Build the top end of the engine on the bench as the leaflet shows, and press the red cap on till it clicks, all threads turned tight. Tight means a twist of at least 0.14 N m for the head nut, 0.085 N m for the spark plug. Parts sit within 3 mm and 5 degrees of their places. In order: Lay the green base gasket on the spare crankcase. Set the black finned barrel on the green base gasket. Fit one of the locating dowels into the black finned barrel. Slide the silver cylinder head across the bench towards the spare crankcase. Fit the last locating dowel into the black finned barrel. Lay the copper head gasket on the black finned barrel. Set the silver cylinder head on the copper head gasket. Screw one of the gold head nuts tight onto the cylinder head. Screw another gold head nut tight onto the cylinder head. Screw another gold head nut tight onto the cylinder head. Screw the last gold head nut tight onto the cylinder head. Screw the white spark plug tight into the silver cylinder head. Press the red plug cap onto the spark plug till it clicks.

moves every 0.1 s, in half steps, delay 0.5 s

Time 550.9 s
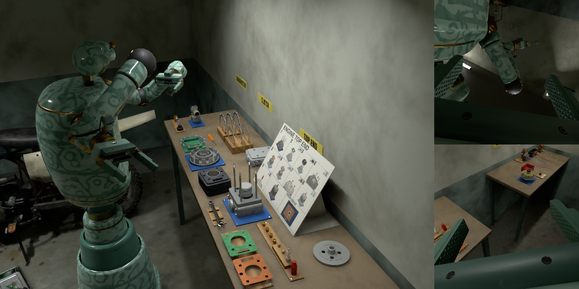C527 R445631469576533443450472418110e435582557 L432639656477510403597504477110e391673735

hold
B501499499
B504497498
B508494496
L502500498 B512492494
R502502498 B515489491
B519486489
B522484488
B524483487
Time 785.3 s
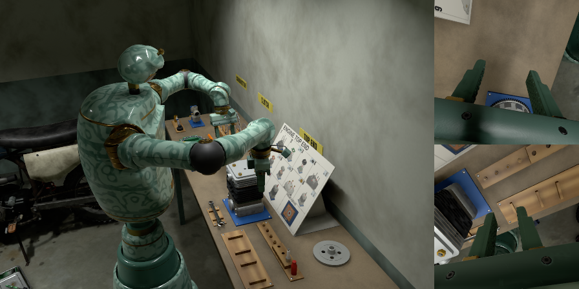C527 R528694538500600501510501400028e485628479 L498699645506598481404501473056e452645713

R520592457500406498500
R507612484500408498500
R502620498498436498500
R498616502498470498500
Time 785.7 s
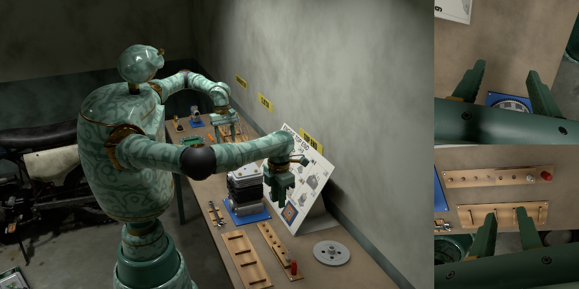C527 R540694514500600500549500413028e480627472 L498699645506598481404501473056e452645713

R499598504500490498500
R499572504
R498538502
R499512504
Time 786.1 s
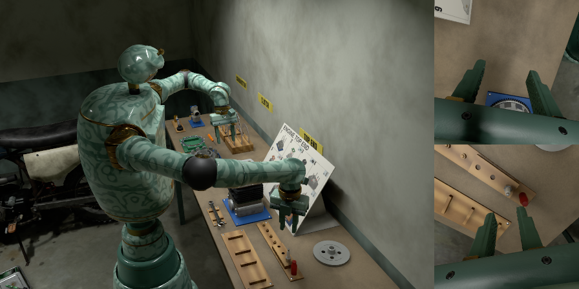C527 R545713503499600501593501463028e482636473 L498699645506598481404501473056e452645713

hold
hold
R498500500
hold
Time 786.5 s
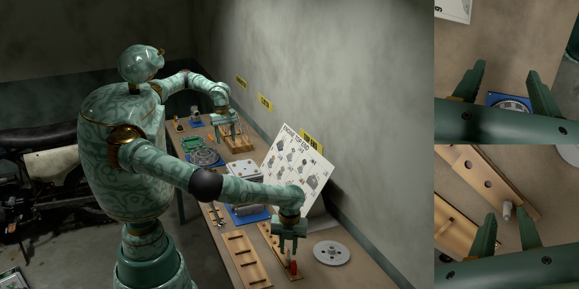C527 R545734503500600500597500475028e484648477 L498699645506598481404501474056e452645713

R500506500
R502518502500498502500
R502524502
R500518500
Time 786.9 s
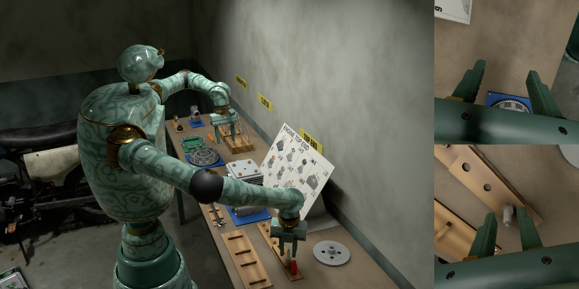C527 R545736503500600500597500475028e484649477 L498699645506598481404501474056e452645713

R498508500
R500502500
R500500500
hold
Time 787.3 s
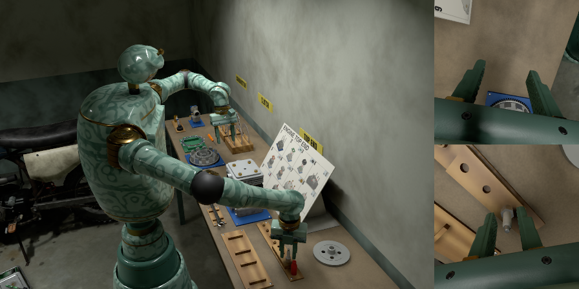C527 R545738503499600500597501476028e485650478 L498699645506598481404501473056e452645713

R500498500500500500472
hold
hold
hold
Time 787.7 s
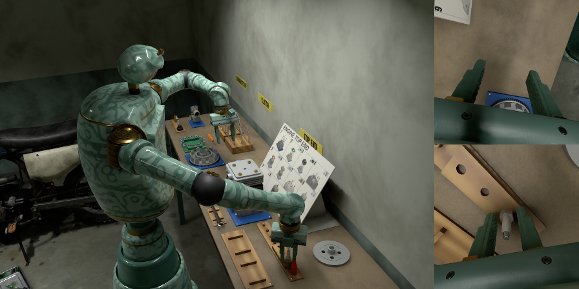C527 R545740503499600500597501476028e485652479 L498699645506598481404501474056e452645713

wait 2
R498476500
R498450500
R496424503500494500500
R495406507500482500500
R492394520500452500500
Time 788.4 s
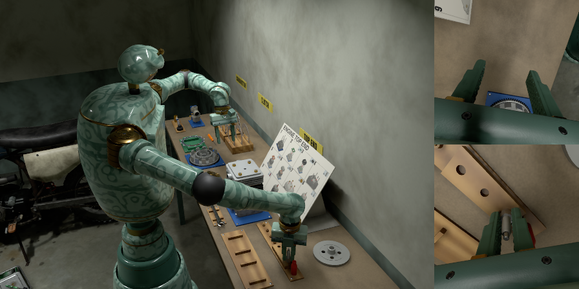C527 R546740503499600500597501476015e485652479 L498699645506598481404501474056e452645713

R488390531500420502500
R485388538500406502500
R484388542500404502500
R480400555500404502500
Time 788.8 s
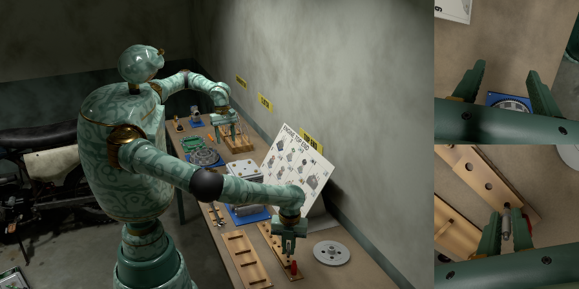C527 R545728504500600500598500480015e484643475 L498699645506598481404501474056e452645713

R474418573500406502500
R467448590500418500500
R461478604500434500500e518476537
R457496611500444500500e526486548
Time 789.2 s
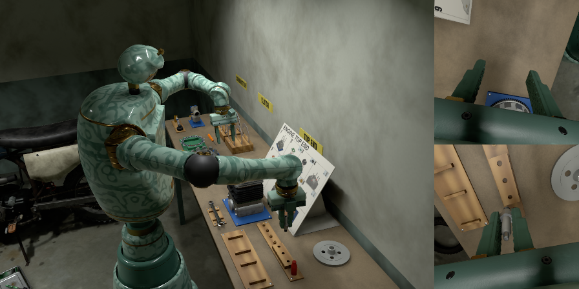C527 R543707509500600500596500529015e482632474 L498699645506598481404501473056e452645713

R459504612502448500500e527488554
R459504612502450500500e528492560
R457504613502450502500
R457506613500448502500
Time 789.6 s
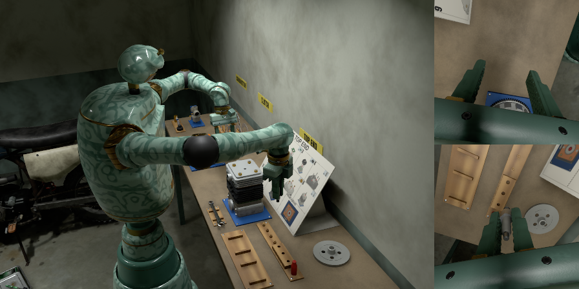C527 R538689524500600499556500583015e483621478 L498699645506598481404501474056e452645713

R461506612500450500500
R462504605502452500500
R462504597502456500500
R470504575502466500500
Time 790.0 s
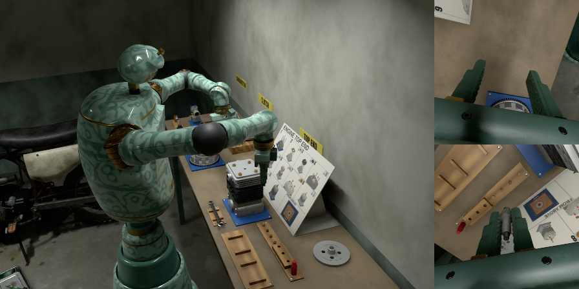C527 R527690552500600499513501599015e490618494 L498699645506598481404501474056e452645713

R482502551502478500500
R491500524502488500500
hold
hold
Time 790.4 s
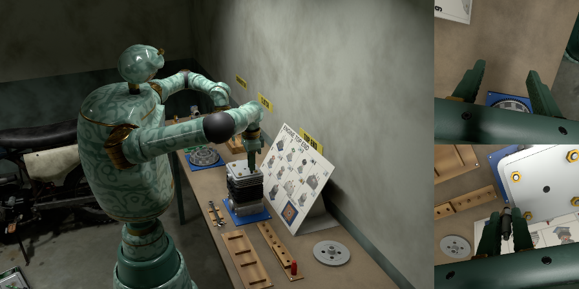C527 R518691576500600499475501597015e495618511 L498699645506598481404501474056e452645713

hold
R500508498498498500500
R500516498498496500500
R500516498
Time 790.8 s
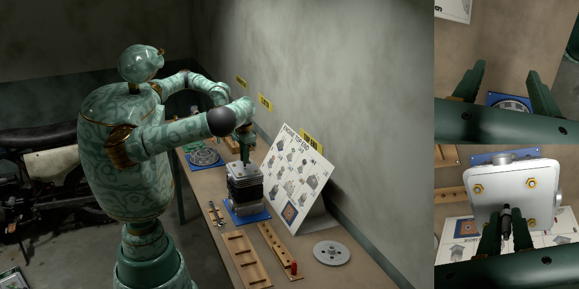C527 R515692585500600500461500592015e496619517 L498699645506598481404501474056e452645713

R500512498
R500510500
R500510500
hold
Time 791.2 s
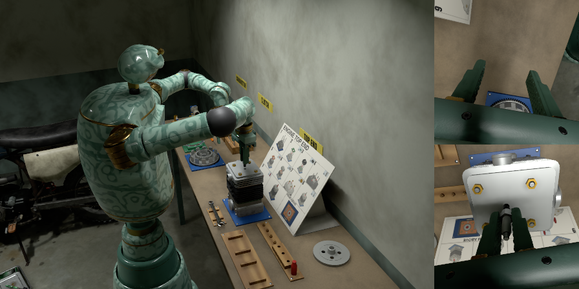C527 R515692585500600500460500592015e496619517 L498699645506598481404501474056e452645713

hold
R500500498500548498500
R500500498500598498500
R500500498500616498500
